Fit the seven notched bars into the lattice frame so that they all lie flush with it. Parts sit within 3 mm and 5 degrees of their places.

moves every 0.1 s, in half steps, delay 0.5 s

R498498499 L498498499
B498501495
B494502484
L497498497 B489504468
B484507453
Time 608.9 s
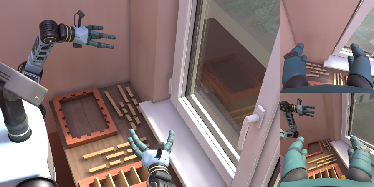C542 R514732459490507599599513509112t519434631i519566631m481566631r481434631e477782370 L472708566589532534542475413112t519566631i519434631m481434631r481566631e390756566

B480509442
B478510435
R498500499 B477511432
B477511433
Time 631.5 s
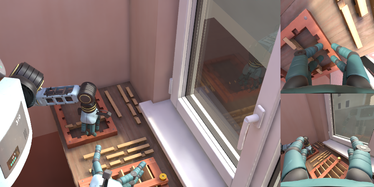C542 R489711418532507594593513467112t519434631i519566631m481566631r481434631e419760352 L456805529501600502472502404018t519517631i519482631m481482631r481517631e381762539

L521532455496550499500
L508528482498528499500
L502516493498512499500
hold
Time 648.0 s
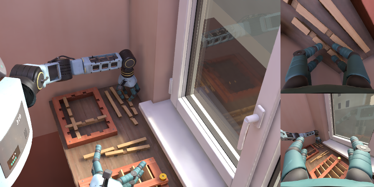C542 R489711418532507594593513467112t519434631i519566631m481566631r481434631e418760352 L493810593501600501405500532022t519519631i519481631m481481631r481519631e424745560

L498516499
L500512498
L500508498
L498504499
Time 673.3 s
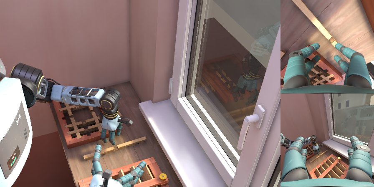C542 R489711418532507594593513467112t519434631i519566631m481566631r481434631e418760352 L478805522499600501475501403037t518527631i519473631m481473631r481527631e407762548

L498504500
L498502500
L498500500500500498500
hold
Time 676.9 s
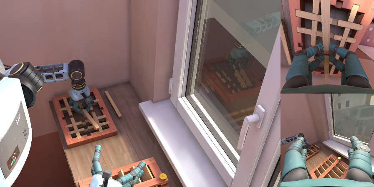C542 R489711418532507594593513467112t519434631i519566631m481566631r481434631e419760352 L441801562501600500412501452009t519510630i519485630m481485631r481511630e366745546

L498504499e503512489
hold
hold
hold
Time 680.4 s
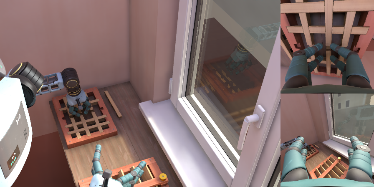C542 R489711418532507594593513467112t519434631i519566631m481566631r481434631e419760352 L440807565511598518407516467017t519515630i519481631m481482631r481515631e362754529

L601514530440498547500
L563516521441498550500
L530518513455498541500
L507514504473498523500
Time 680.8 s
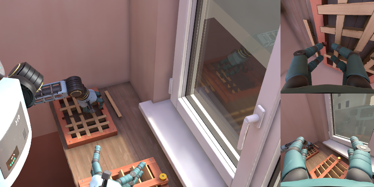C542 R489711418532507594593513467112t519434631i519566631m481566631r481434631e418760352 L459803570530587539414543472019t519518631i519482631m481482631r481518631e369760529

L498508500
L498502499
hold
hold
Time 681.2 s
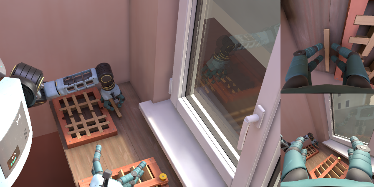C542 R490711418533507594593513467112t519434631i519566631m481566631r481434631e418760352 L479807575511599512409515462019t519518631i519482631m481482631r481518631e400763546

L498510499
L498518499
L497526497
L498528499
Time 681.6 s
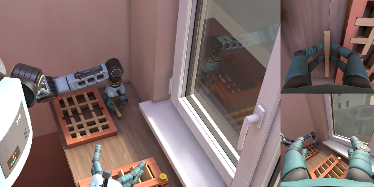C542 R489711418532507594593513467112t519434631i519566631m481566631r481434631e418760352 L479809575500600500408500460019t519518631i519482631m481482631r481518631e408762548

L498524499
L498518499
hold
hold
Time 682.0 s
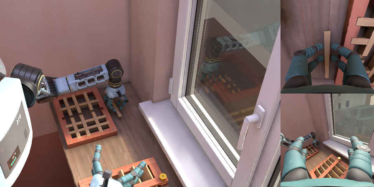C542 R489711418532507594593513467112t519434631i519566631m481566631r481434631e418760352 L479811575500600500408500460019t519518631i519482631m481482631r481518631e408762548

hold
hold
L498500500t500495500i500504500m500505500r500496500
hold
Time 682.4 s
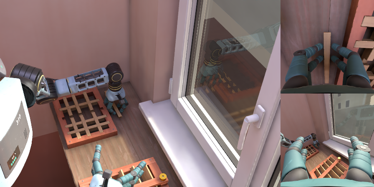C542 R489711418532507594593513467112t519434631i519566631m481566631r481434631e418760352 L479816575500600500408500460019t519518631i519482631m481482631r481518631e408763547

Lt500495500i500504500r500496500
L500496498t500499500i500499500m500499500r500496500
Lt500494497i500508497m500509497r500492497
L500492498t500482491i500527486m500528486r500474487
L498472499t500472483i500541472m500541471r500462473
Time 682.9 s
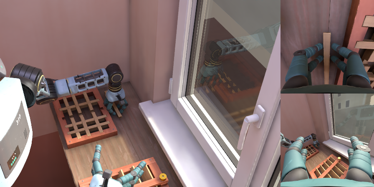C542 R489711418532507594593513467112t519434631i519566631m481566631r481434631e418760352 L479816575500600500408500460018t519517631i519483631m481482631r481517631e408763547

L491450498t500470481i500544466m500543465r500458467
L467430494
L439426487500492500500e447494503
L408446480500464502500e415490499
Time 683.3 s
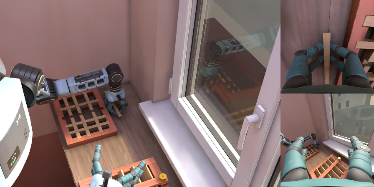C542 R489711418532507594593513467112t519434631i519566631m481566631r481434631e418760352 L479816575500600500408500460013t519513631i519484631m481485631r481514631e408763547

L391472479500434502500e398486489
L399490478500406502500e405488483
L419498482500390500500e425488480
L443502488500382500500e448492482
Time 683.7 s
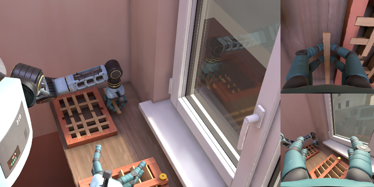C542 R490711418532507594593513467112t519434631i519566631m481566631r481434631e418760352 L478809575501600500408501460009t519511630i519486630m481487630r481512630e406762548

L459504492500382500500e468500481
L472506495500384502500e482504486
L480506495500388502500e494512483
L489510497500408502500e503516479
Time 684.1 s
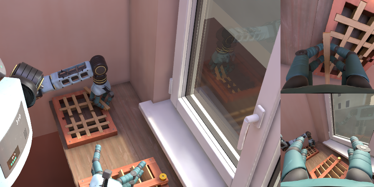C542 R489711418532507594593513467112t519434631i519566631m481566631r481434631e418760352 L462802572501600501426501433009t519511630i519486630m481487630r481512630e390760546

L493514498500432500500e507518478
L496516499500462500500
L498516499
L498512499
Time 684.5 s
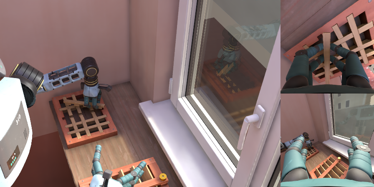C542 R490711418532507594593513467112t519434631i519566631m481566631r481434631e419760352 L454803570500600501488501401009t519511630i519486630m481487630r481512630e383760543

hold
L498502500502500500500
hold
hold
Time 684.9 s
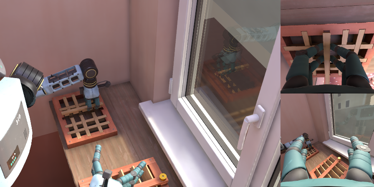C542 R489711418532507594593513467112t519434631i519566631m481566631r481434631e418760352 L452805570499600501533501406009t519511630i519486630m481487630r481512630e383763540

L498500499500500500500
hold
hold
hold
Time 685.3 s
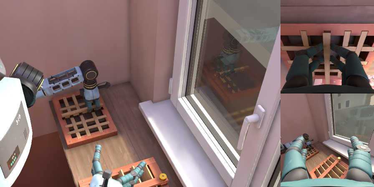C542 R489711418532507594593513467112t519434631i519566631m481566631r481434631e418760352 L452807570499600501535502406009t519511630i519486630m481487630r481512630e383763539

L500500498
L500502498498502500500t500472482i500543465
L500506498
L500508498
L498510499500502500500
L498512499
L498512499
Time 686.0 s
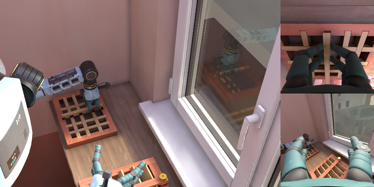C542 R489711418532507594593513467112t519434631i519566631m481566631r481434631e418760352 L452808570499600502535502406009t519511630i519486630m481487630r481512630e383763539

L498512499
L498510499
L498510499
L498510499
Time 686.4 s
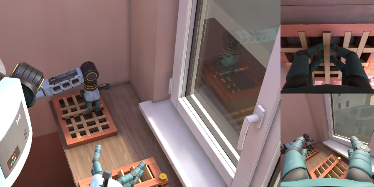C542 R489711418532507594593513467112t519434631i519566631m481566631r481434631e418760352 L452809570498600501534501406009t519511630i519486630m481487630r481512630e384763539

L498512499
L498514499
L498516499
L498512499
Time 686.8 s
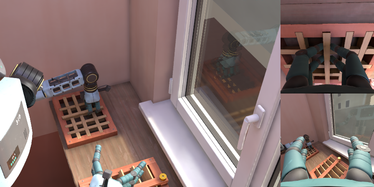C542 R489711418532507594593513467112t519434631i519566631m481566631r481434631e418760352 L452812570498600501534501406009t519511630i519486630m481487630r481512630e383763538

hold
Lt500472483m500543465r500459466
hold
hold
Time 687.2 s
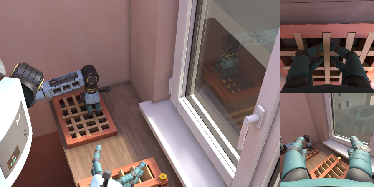C542 R489711418532507594593513467112t519434631i519566631m481566631r481434631e418760352 L452814570498600501534502406009t519511630i519486630m481487630r481512630e384764538

L498500499t500478488i500535476m500535476r500466477
L500496498t500492497i500514494m500513494r500487494
Lt500501500i500499500m500499500r500501500
L500494498t500503500i500497500m500497500r500503500
L498492499t500505500i500496500m500496500r500505500
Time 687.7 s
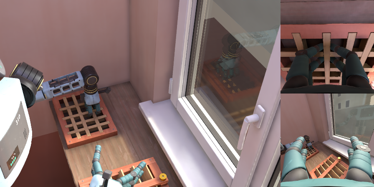C542 R489711418532507594593513467112t519434631i519566631m481566631r481434631e418760352 L452814570498600501534502406009t519511630i519486630m481487630r481512630e383764538

L498486499t500517500i500484500m500484500r500517500
L498470499t500516501r500515501
L498452500502500500500t500511501i500490500m500489500
L499430502511500493500i500497500m500496500
L501416504519500487500
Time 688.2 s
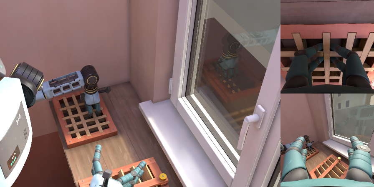C542 R489711418532507594593513467112t519434631i519566631m481566631r481434631e419760352 L452814570498600501534502406015t519514630i519483631m481484631r481515630e383764538

L503416505528500480500
L504428507535500476500e464490487
L504446509539500474500e454490475
L505462511541500473500e450490465
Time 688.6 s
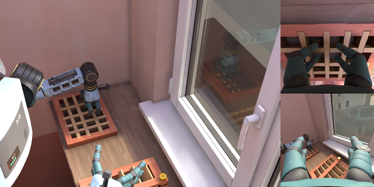C542 R489711418532507594593513467112t519434631i519566631m481566631r481434631e418760352 L452808570499600502534502406044t519530631i519469631m481470631r481529631e383763538

L504478509539500474500e452492459
L504488507533500477500
L501494504523500484500
hold
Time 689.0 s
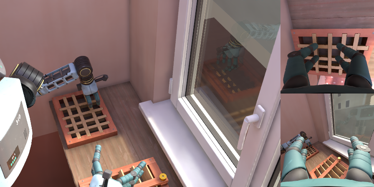C542 R489711418532507594593513467112t519434631i519566631m481566631r481434631e418760352 L453794571511598519535514407045t519530631i519470631m481469631r481530631e379762537

hold
hold
hold
hold
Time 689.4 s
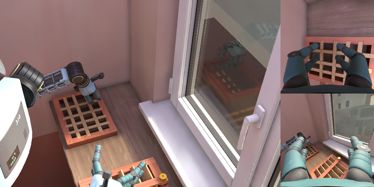C542 R489711418532507594593513467112t519434631i519566631m481566631r481434631e419760352 L455790573524588540538529412045t519530631i519470631m481469631r481530631e371761531

hold
hold
hold
hold
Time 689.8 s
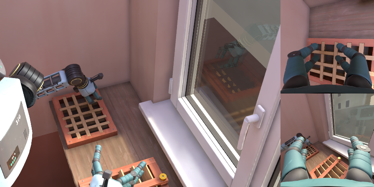C542 R489711418532507594593513467112t519434631i519566631m481566631r481434631e419760352 L455790574526587542539531413045t519530631i519470631m481469631r481530631e369760529

hold
hold
hold
hold
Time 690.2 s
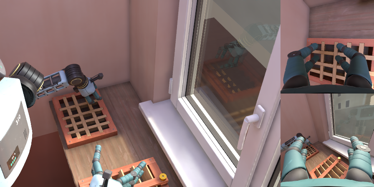C542 R489711418532507594593513467112t519434631i519566631m481566631r481434631e419760352 L455790574526587542539531413045t519530631i519470631m481469631r481530631e369760529

hold
hold
hold
hold
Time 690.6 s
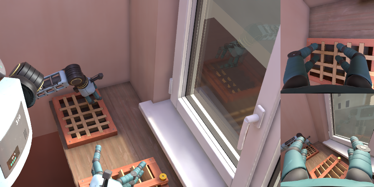C542 R489711418532507594593513467112t519434631i519566631m481566631r481434631e419760352 L455790574526587542539531413045t519530631i519470631m481469631r481530631e369760529

done
